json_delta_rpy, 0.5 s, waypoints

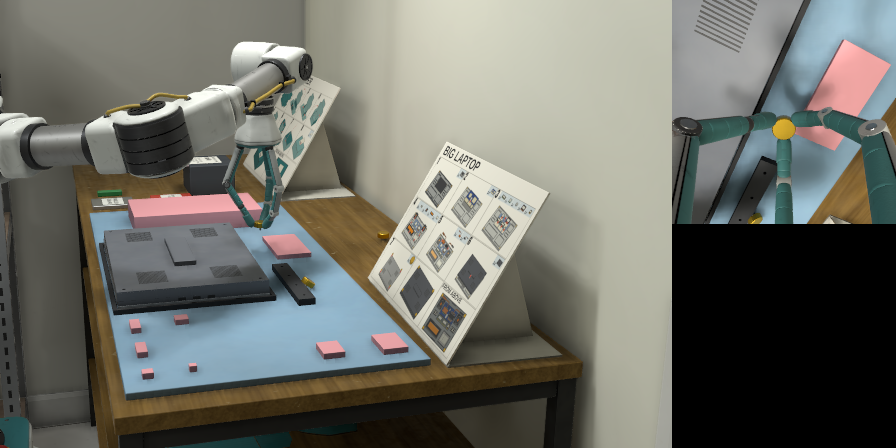R 595 -196 82, 1 0 -100, 100 -8 1, 18, tips 0 -15 199, 13 7 200, -14 8 199. Base. Camera 228 -1886 553, 28 92 -27, 96 -29 1

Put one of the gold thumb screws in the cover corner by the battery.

{"arm": {"position": {"x": -123.5, "y": 56.6, "z": 0.0}, "rotation": {"roll": 0.3, "pitch": 0.9, "yaw": 42.5}, "grip": 0.02, "thumb": {"thumb_x": 0.0, "thumb_y": 6.3, "thumb_z": -1.9}, "index": {"index_x": -8.0, "index_y": -4.9, "index_z": -3.0}, "middle": {"middle_x": 8.3, "middle_y": -4.7, "middle_z": -3.0}}}
